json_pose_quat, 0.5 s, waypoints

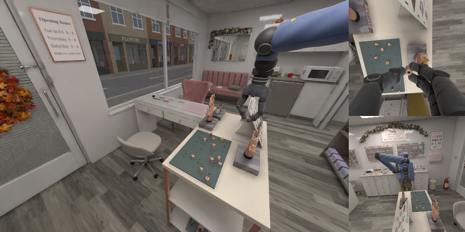R 788 -152 1115, 1 0 -100, -39 -92 0, 6, tips 0 -14 177, 15 14 178, -15 14 178. Camera 142 27 1412, 83 30 -47, 34 -94 0
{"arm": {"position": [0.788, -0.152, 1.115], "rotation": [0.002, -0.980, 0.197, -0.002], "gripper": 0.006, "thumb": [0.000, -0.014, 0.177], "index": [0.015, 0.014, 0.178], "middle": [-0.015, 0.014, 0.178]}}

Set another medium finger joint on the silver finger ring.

{"arm": {"position": [0.725, -0.192, 1.154], "rotation": [0.000, -0.939, 0.344, 0.000], "gripper": 0.000, "thumb": [0.000, -0.011, 0.175], "index": [0.015, 0.013, 0.178], "middle": [-0.015, 0.013, 0.177]}}
